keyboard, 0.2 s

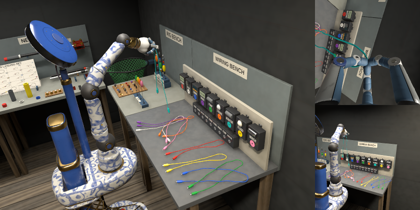R -62 499 1605, 65 42 63, 54 -84 0, 0, tips 0 -8 134, 6 5 135, -8 4 132. Base. Camera 1930, -5 49 87, 99 10 0

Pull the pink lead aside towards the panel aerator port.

> x1
